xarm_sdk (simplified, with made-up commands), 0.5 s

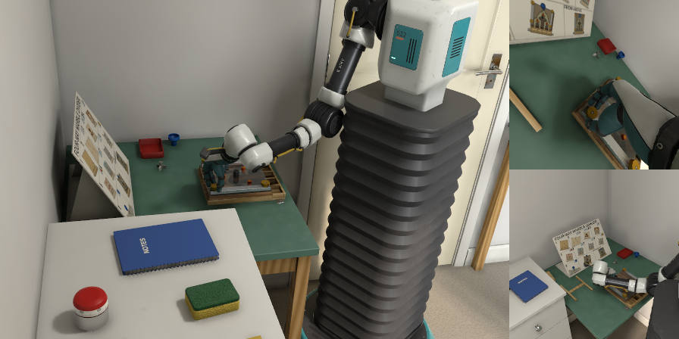R 433 -352 63, 0 1 -100, -19 -98 -1, 25, tips 13 26 124, 24 67 125, 6 66 124, -10 43 56, -22 42 51. Base. Camera 1473 764 978, -64 -59 -49, -70 71 6
arm.set_servo_cartesian([432.8, -352.0, 62.6, -179.3, 0.3, -11.0])
arm.set_gripper_position(223)
arm.move_thumb(13.4, 26.3, 124.1)
arm.move_index(24.1, 66.8, 125.2)
arm.move_middle(5.5, 66.2, 124.2)
arm.move_ring(-9.6, 42.7, 55.9)
arm.move_little(-21.6, 41.5, 51.1)
base.move(0.0, 0.0, 0.0)

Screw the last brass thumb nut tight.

arm.set_servo_cartesian([430.9, -352.1, 63.2, -180.1, 0.1, 58.9])
arm.set_gripper_position(212)
arm.move_thumb(13.2, 26.9, 124.0)
arm.move_index(23.8, 67.2, 125.2)
arm.move_middle(5.5, 65.2, 124.2)
arm.move_ring(-9.7, 43.0, 55.8)
arm.move_little(-20.9, 40.7, 51.8)
base.move(0.0, -0.1, 0.0)
